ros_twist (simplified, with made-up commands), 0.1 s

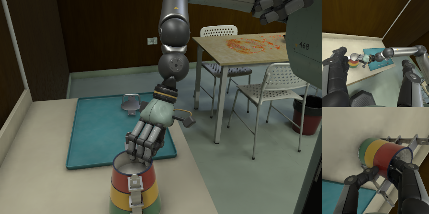R 586 10 123, 39 35 -85, 64 57 52, 2, tips 0 -1 139, 23 26 146, 0 19 145, -23 27 145. L 412 132 531, 66 -62 -42, -50 -78 37, 126, tips 0 76 145, 23 -74 147, 0 -74 147, -23 -74 147. Base. Camera 700 544 565, -24 -84 -48, -96 27 0

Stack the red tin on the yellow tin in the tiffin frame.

right_twist: {linear: {x: 0.000, y: 0.000, z: 0.000}, angular: {x: 0.00, y: 0.00, z: 0.00}}
right_gripper: {position: 0.017}
right_thumb: {thumb_x: 0.000, thumb_y: -0.008, thumb_z: 0.011}
right_index: {index_x: 0.000, index_y: 0.000, index_z: 0.000}
right_middle: {middle_x: 0.000, middle_y: 0.000, middle_z: 0.000}
right_ring: {ring_x: 0.000, ring_y: 0.000, ring_z: 0.000}
left_twist: {linear: {x: 0.000, y: 0.000, z: 0.000}, angular: {x: 0.00, y: 0.00, z: 0.00}}
left_gripper: {position: 0.126}
left_thumb: {thumb_x: 0.000, thumb_y: 0.000, thumb_z: 0.000}
left_index: {index_x: 0.000, index_y: 0.000, index_z: 0.000}
left_middle: {middle_x: 0.000, middle_y: 0.000, middle_z: 0.000}
left_ring: {ring_x: 0.000, ring_y: 0.000, ring_z: 0.000}
cmd_vel: {linear: {x: 0.000, y: 0.000}, angular: {z: 0.00}}
